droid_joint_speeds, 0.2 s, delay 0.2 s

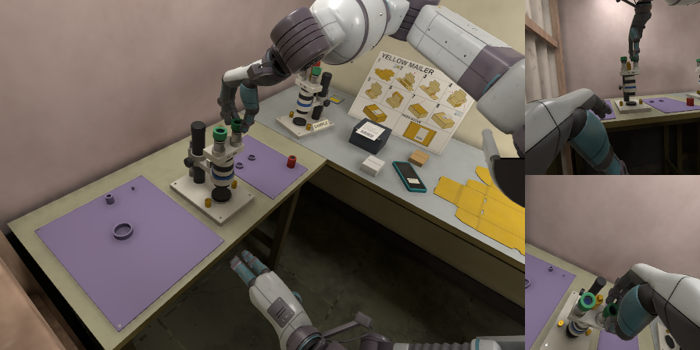R joints 131 54 -98 128 59 -93 98, 658 -199 260, 2 -1 -100, 91 -42 2, 23, tips 21 36 153, 34 79 154, 9 80 155. L joints 1 12 -12 141 28 -42 9, 458 18 30, 32 -60 -73, -89 9 -46, 119, tips 21 14 152, 30 -130 154, 6 -130 154. Torso joints 420. Base. Camera 402 366 636, 22 -72 -65, -91 -39 13

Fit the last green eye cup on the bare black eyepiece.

[0.00, 0.00, 0.01, -0.01, 0.01, -0.02, 0.01, 0.78, -0.001, -0.006, 0.000, 0.001, 0.006, 0.000, 0.000, 0.007, 0.000, 0.00, 0.00, 0.00, 0.00, 0.00, 0.00, 0.00, 0.00, 0.000, 0.000, 0.000, 0.000, 0.000, 0.000, 0.000, 0.000, 0.000, 0.000, 0.000, 0.000, 0.00]
